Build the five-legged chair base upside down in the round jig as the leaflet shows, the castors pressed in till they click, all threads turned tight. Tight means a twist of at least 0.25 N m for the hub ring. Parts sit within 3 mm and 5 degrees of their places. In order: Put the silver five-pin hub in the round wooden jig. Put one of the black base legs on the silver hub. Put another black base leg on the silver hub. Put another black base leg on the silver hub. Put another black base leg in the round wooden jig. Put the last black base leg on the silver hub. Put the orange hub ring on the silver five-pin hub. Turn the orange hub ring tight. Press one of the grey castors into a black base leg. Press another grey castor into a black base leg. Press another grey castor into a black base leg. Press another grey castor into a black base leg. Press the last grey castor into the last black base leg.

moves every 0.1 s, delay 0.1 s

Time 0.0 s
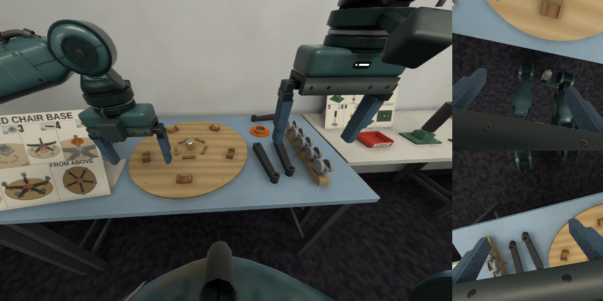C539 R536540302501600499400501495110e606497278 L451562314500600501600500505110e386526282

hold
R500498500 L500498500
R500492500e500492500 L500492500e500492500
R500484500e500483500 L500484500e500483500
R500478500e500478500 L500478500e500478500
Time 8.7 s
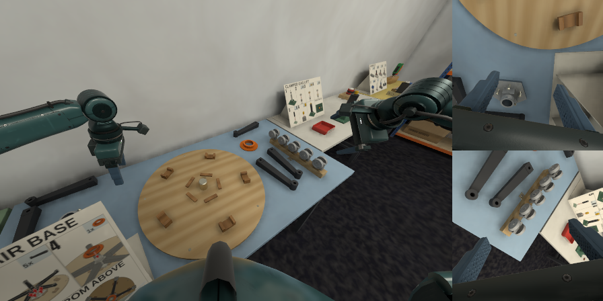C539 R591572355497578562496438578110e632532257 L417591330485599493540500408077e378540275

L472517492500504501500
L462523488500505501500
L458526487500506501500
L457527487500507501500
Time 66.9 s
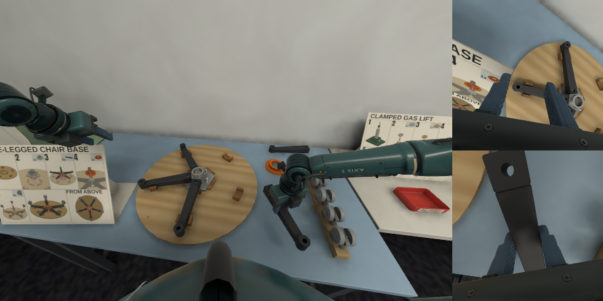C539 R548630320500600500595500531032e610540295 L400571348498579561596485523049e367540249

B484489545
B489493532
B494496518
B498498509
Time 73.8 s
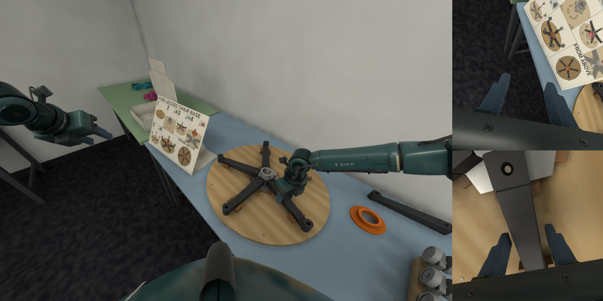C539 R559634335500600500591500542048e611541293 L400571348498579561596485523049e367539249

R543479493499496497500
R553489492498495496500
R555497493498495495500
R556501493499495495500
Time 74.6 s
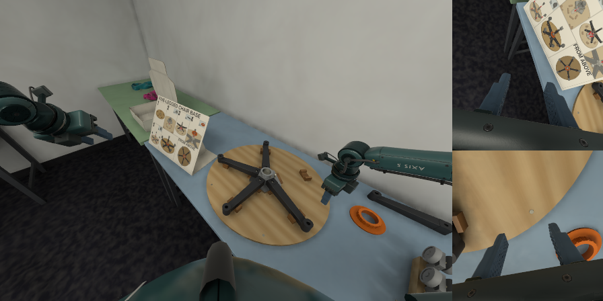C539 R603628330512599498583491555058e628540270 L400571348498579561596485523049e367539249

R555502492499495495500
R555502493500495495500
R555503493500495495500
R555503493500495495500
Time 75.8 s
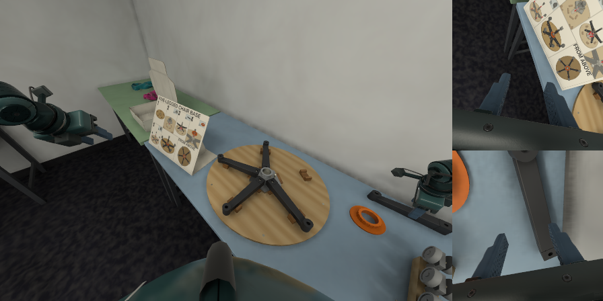C539 R672631322532595502565477572058e632544258 L400571348498579561596485523049e367539249

R523500498500498497500
R511500500
R503500500
hold
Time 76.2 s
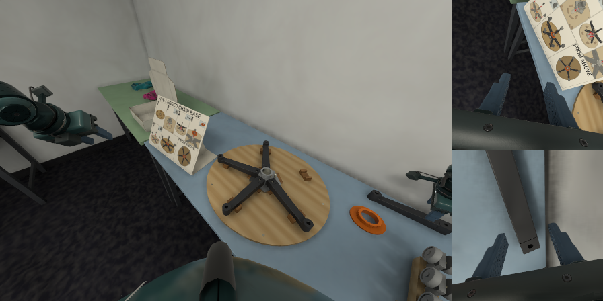C539 R683631321535594503562475574058e631546261 L400571348498579561596485523049e367539249

hold
R499508499
R498516498501499500500
R498520499
R499519500
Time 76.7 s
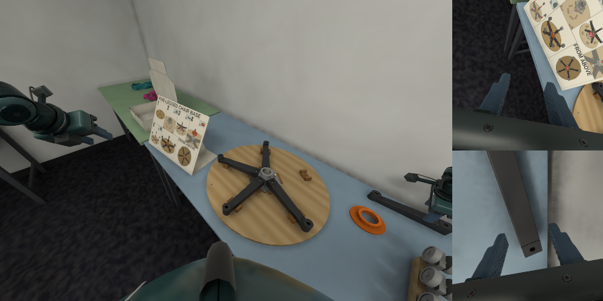C539 R683636320535594504562474574058e631547262 L400571348498579561596485523049e367539249

R500516501
R500513501
R500507500
hold
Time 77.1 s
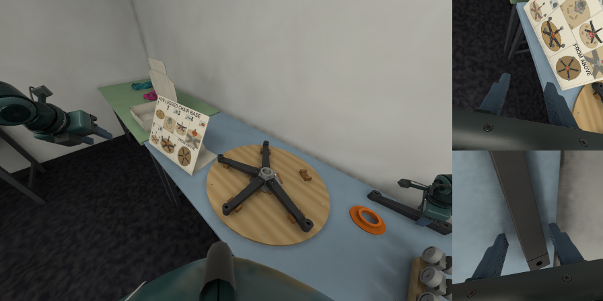C539 R683642320535594504562474574058e630550265 L400571348498579561596485523049e367539249

hold
R500499500500500500460
R500500500500500500460
R500500500500500500460
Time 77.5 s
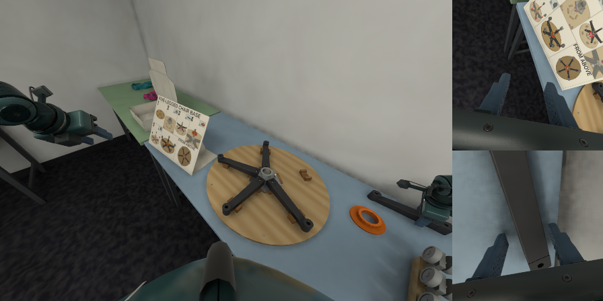C539 R683642320535594504562474574048e629550265 L400571348498579561596485523049e367539249

R500500500500500500460
R500500500500500500460
hold
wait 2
R494487502500504500500
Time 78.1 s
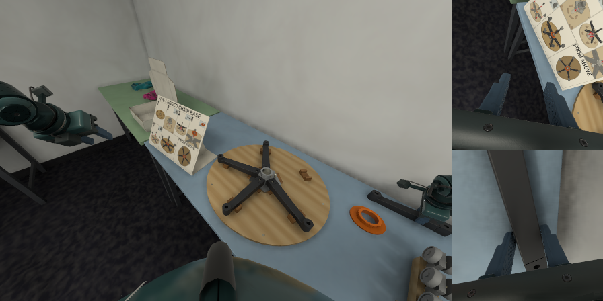C539 R683642320535594504562474574036e629550265 L400571348498579561596485523049e367539249

R487476505499508500500
R478477509499513501500
R472486511499517501500
R469493514500519501500e495495516
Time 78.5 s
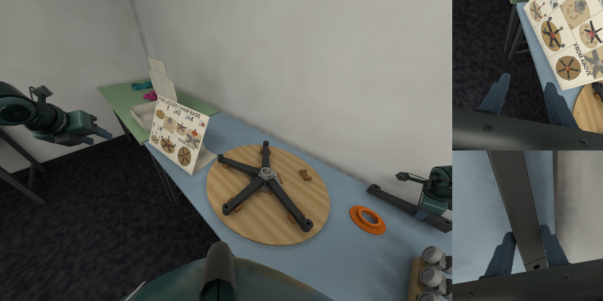C539 R677635322535594499570475567036e630546264 L400571348498579561596485523049e367539249

R470495513500519501500e493495518
R469495513500519502500
R468496513500519502500
R468497513500519501500
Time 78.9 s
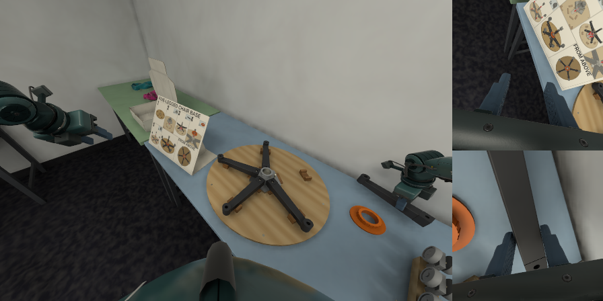C539 R662632328531594488588477541036e626545272 L400571348498579561596485523049e367539249

R469497513500519501500
R469496513500519502500
R468496513500519502500
R468497514500519501500
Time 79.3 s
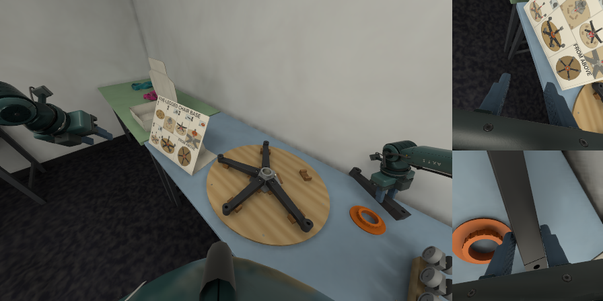C539 R650631333525595480596478517036e623545278 L400571348498579561596485523049e367539249

R469497514500519501500
R468496514500518502500
R468496513501518502500
R469496513501519501500
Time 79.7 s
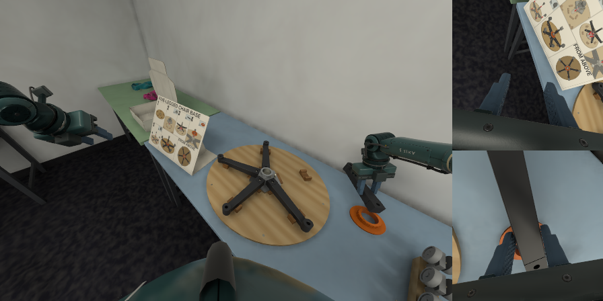C539 R636630339517595473597480489036e617546286 L400571348498579561596485523049e367539249

R468496514501519501500
R468496515501518501500
R468496515501518501500e486498515
R468496514501519501500
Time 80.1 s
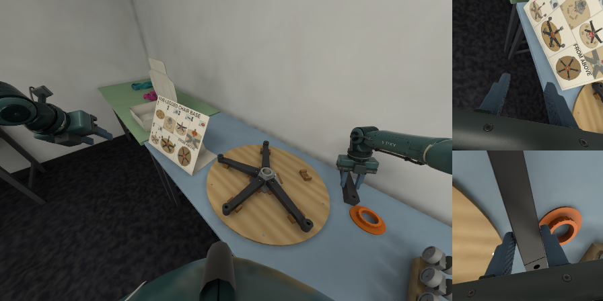C539 R620628346506595471589482459036e611547293 L400571348498579561596485523049e367539249

R469496515501519501500
R469496515501519501500
R468496515501519501500
R468496515501518501500
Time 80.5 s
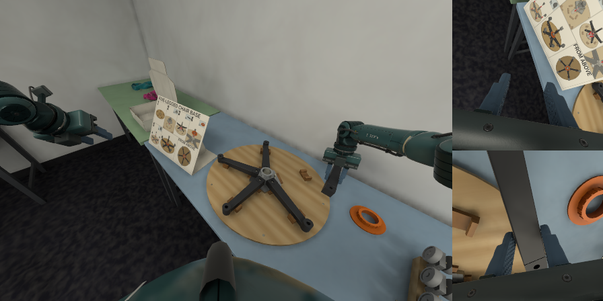C539 R607627352497596471574483434036e605547298 L400571348498579561596485523049e367539249

R469496515501518501500
R469497515501519501500
R468497515502519501500
R468496515502519501500
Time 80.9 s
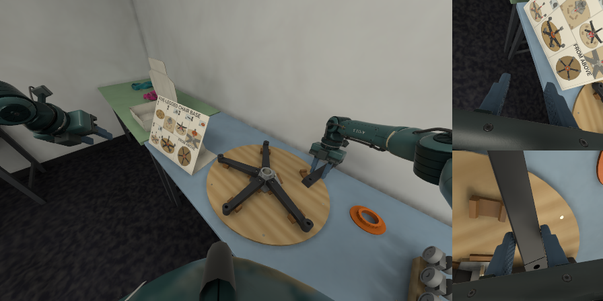C539 R593625358488596475552485416036e600547301 L400571348498579561596485523049e367539249

R469495516501519501500
R469496516501519500500
R470498515501518500500
R474501513501515500500
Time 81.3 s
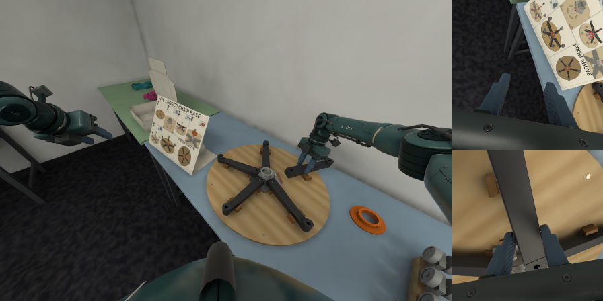C539 R579624365481596481526487404036e595547304 L400571348498579561596485523049e367539249

R480506510501512500500
R489509506501507500500
R497508502
R500504500
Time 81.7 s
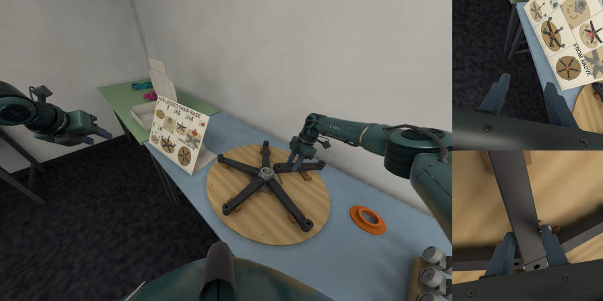C539 R572627369478597485512488401036e592550306 L400571348498579561596485523049e367539249

hold
hold
R500489493498496500500
R500478486496492499500
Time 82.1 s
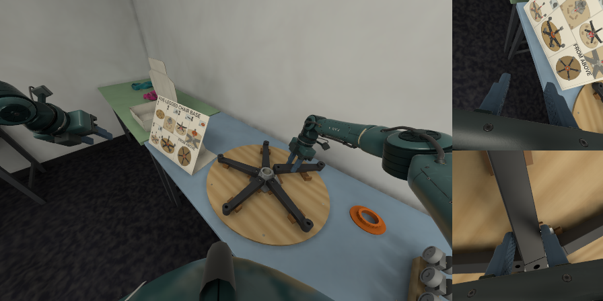C539 R572628369478596485512488401036e592550306 L400571348498579561596485523049e367539249

R501472483496490499500
R500473482495490499500
R500479486496492499500
R500486491497494499500
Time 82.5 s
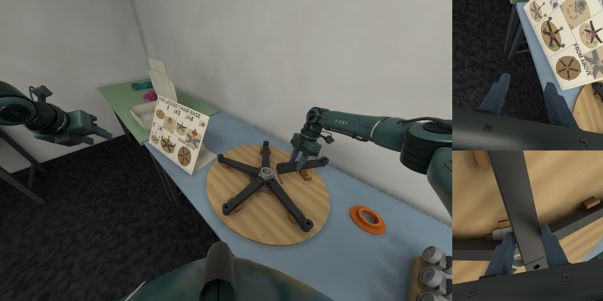C539 R572616361482596476526481405036e597542304 L400571348498579561596485523049e367539249

R501492496
R500497499
hold
R500500500
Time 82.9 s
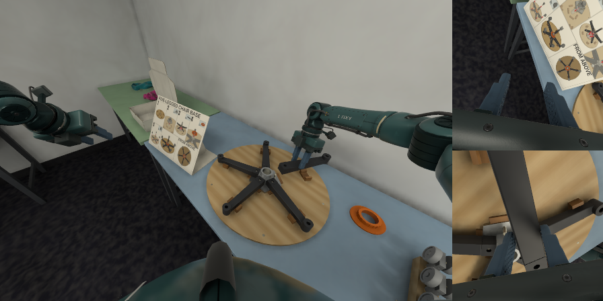C539 R572613360484595474530479407036e597541303 L400571348498579561596485523049e367539249

hold
B503503497
B508508491
B513514484
B518520478
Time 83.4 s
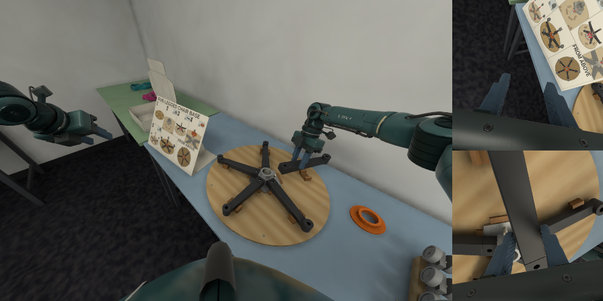C539 R572613360484595474530480407036e597541304 L400570348498579561596485523049e366539251

B523524473
B527528469
B530531466
B532533463
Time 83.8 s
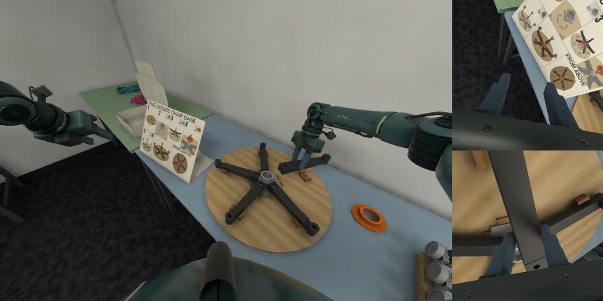C539 R572614360484595474530479407036e597541304 L400571348498579561596485523049e366539252

B534534461
B534534461
B534534461
B532532463
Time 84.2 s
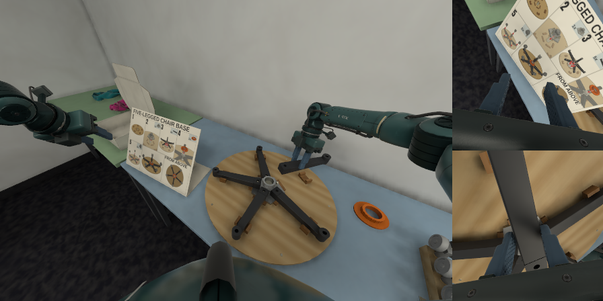C539 R572614360484595474530479407036e597541304 L400571348498579561596485523049e366539252

B529529466
B525526470
B521522475
B517517480
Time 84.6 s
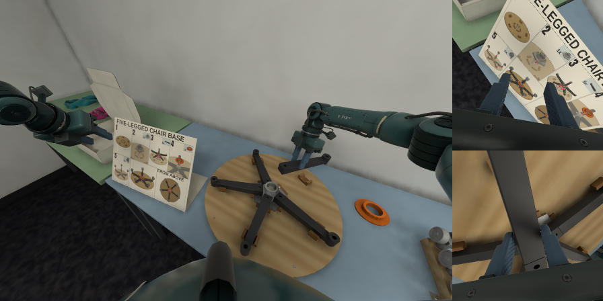C539 R572614359484595474530479407036e598541303 L400571348498579561596485523049e367539249

B511512486
B506507493
hold
hold
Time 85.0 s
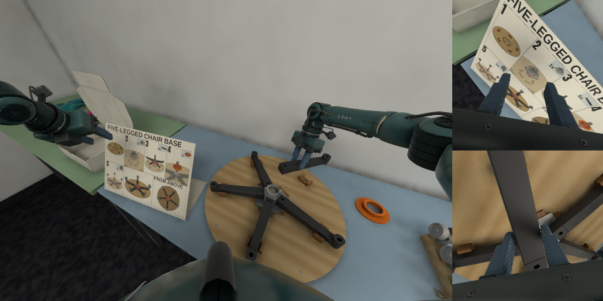C539 R572614359484595474530479407036e598541303 L400571348498579561596485523049e367539248

hold
hold
hold
R499506495498496499500
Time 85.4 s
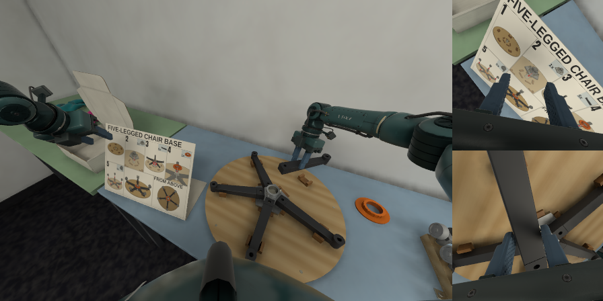C539 R572614360484595474530479407036e597541303 L400571348498579561596485523049e367539249

R498513489497492499500
R497519486496489498500
R497521486495489498500
R497522489496491498500
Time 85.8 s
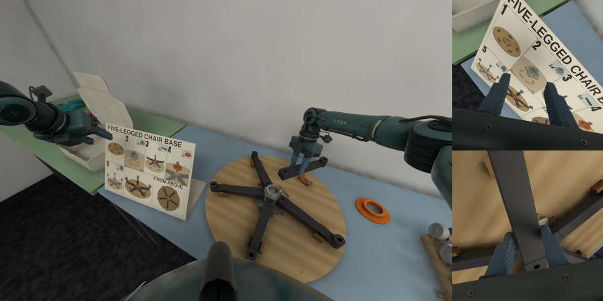C539 R571620355489594467541474412036e596544304 L400571348498579561596485523049e367539249

R499520493498494499500
R499513497
R500507499
R500503500500500499500
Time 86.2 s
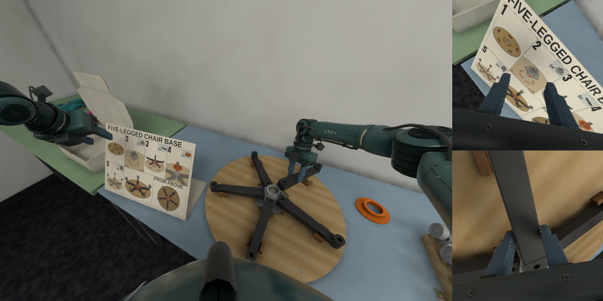C539 R570627352493593464547471417036e594547305 L400571348498579561596485523049e367539249

hold
hold
hold
R499499499
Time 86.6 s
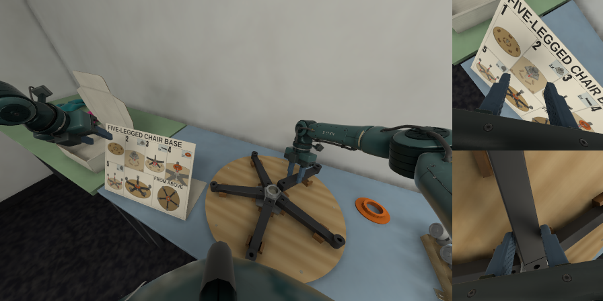C539 R570628352493593464547471417036e594548305 L400571348498579561596485523049e367539249

R498501498
R497502498500501500500
R498504498
R499505499
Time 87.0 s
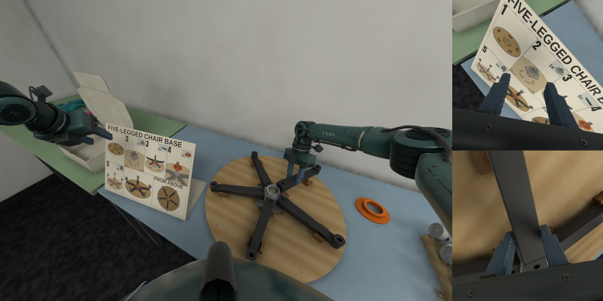C539 R570629351493593464546471416036e594548305 L400571348498579561596485523049e367539249

R500505500
R500505501
R500505500
R500505500
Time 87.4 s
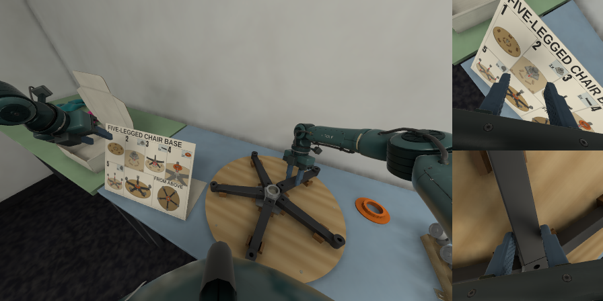C539 R569632351493593464546471416036e593550305 L400571348498579561596485523049e367539249

R500505500
R500505500
R500505500
R500505500
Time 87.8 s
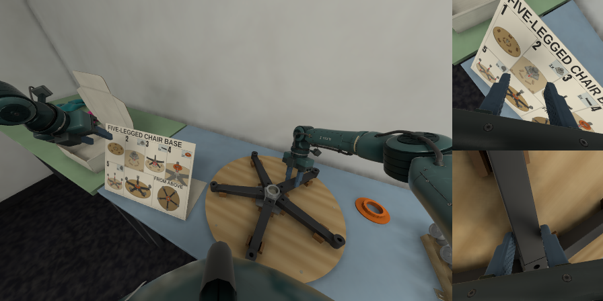C539 R569634351493593464546471416036e592551305 L400571348498579561596485523049e367539249

R500505500
R500505500
R500505500
hold
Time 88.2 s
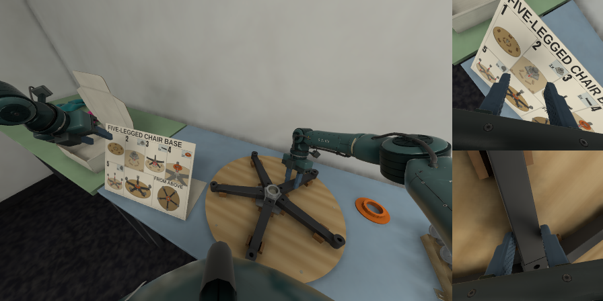C539 R569636351493593464546471416036e592552306 L400571348498579561596485523049e367539249

hold
R500501500500500500512
hold
hold
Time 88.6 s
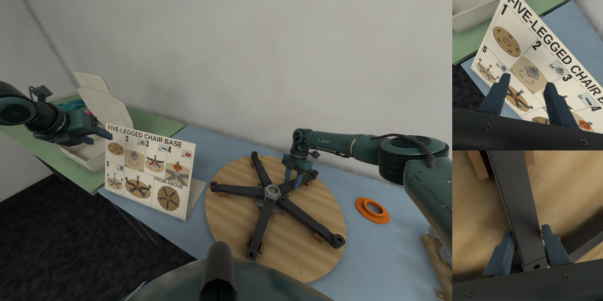C539 R569637351492593463546471416048e591553306 L400571348498579561596485523049e367539249

hold
hold
hold
R504484499501499500500
R511470496502497499540
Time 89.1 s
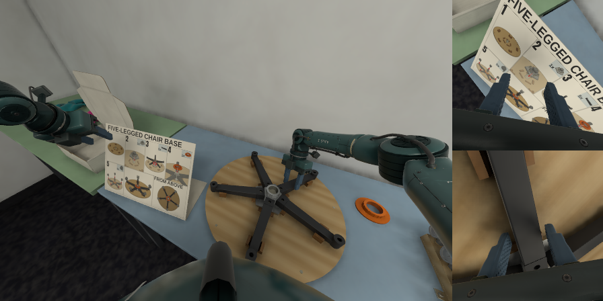C539 R569636351492593463546471416048e591553306 L400571348498579561596485523049e367539249

R526470492504492499540
R540478487505487500540
R549488485506485500537
R551497485506484500500
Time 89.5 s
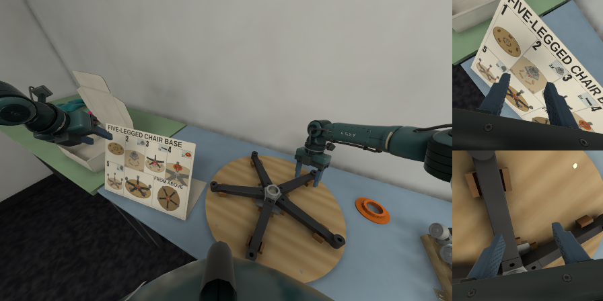C539 R586624347499596471560477423076e608543296 L400571348498579561596485523049e367539249

R551501485506483500500
R551502485507484500500e528494470
R551503485507484501500
R552503485507484501500
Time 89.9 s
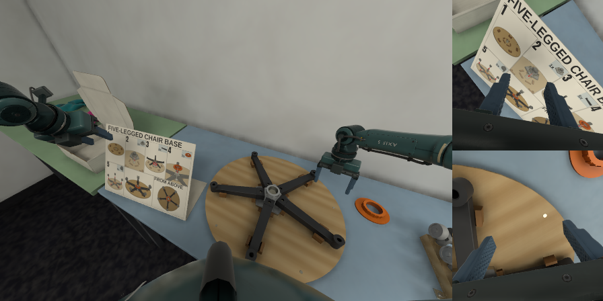C539 R608626340504598482578486439095e620542283 L400572348498579561596485523049e367540249

R551503484507484501500
R550502485507484502500
R549502485507485503500
R549504485506485503500
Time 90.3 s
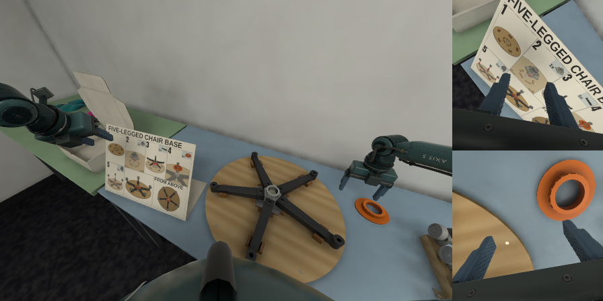C539 R630627334503600493590494458095e628543268 L400572348498579561596485523049e367540249

R544510487505486502500
R537516489505488502500
R524517493503493501500
R510515497501497500500
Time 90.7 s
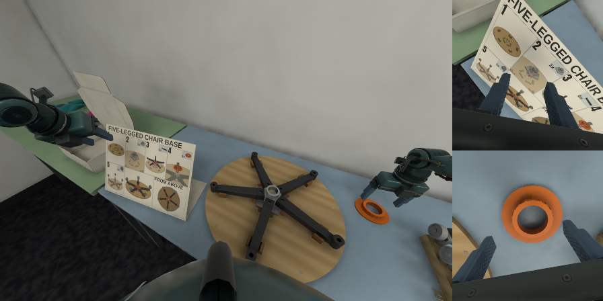C539 R646633329500600500596500473095e630545263 L400571348498579561596485523049e367540249

R502510500
hold
R500500500
hold
R500501500500500500491
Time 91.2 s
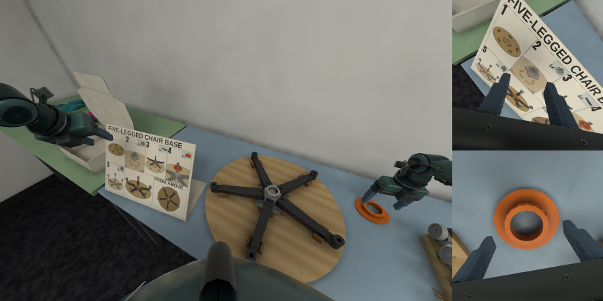C539 R647635329501600500597499474095e630546264 L400572348498579561596485523049e367540249

R499507500500500501500
R498513500
R499516501
R500516500
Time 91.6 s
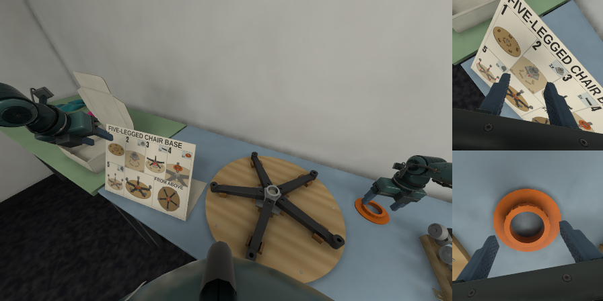C539 R646638329500600500597500474086e630547265 L400572348498579561596485523049e367540249

R500514500
R500510500
R500505501
hold
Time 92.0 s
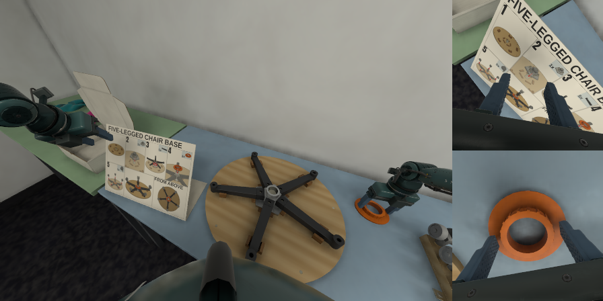C539 R646644329500600500597500474086e628550268 L400572348498579561596485523049e367540249

R500500500
R500500499500500500460
R500500499500500500460
R500500500500500500460
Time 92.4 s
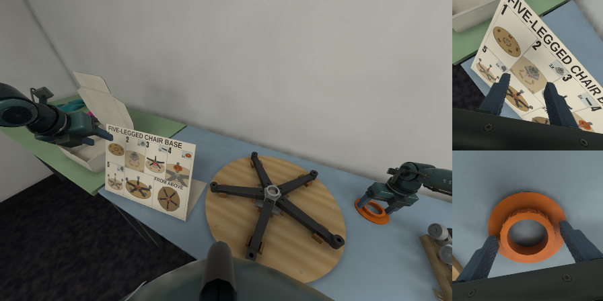C539 R646644329500600500597500474083e628550268 L400572348498579561596485523049e367540249

R500500500500500500460
R500500500500500500490
R500500500500500500490
R500500500500500500490
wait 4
R496484501500499500500
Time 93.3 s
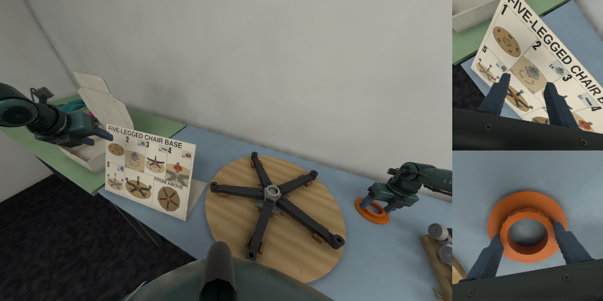C539 R646644329499600500597501474069e628550268 L400572348498579561596485523049e367540249

R489468501500496500500
R474465503500491500500
R460471504499486500500
R451480506499482500500
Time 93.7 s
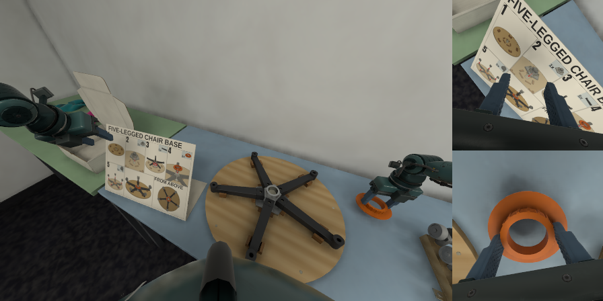C539 R638633330500600500599500484069e631545262 L400571348498579561596485523049e367540249

R448488506500481501500
R447493507500481501500
R447494507500481500500
R447494506500481500500
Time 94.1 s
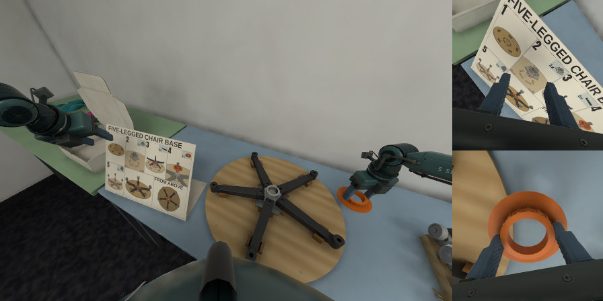C539 R616627333500600500599500512069e630544265 L400572348498579561596485523049e367540249

R447494506499481501500
R447494507500481501500
R447495506500481500500
R448495506500482500500
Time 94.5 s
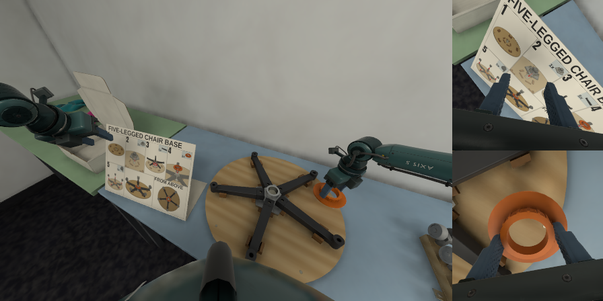C539 R592625335499600500592500540069e626544274 L400572348498579561596485523049e367540249

R447494506500482500500
R447494506500481500500
R447494506500480501500
R448494507500481501500e470479534 Le501500500
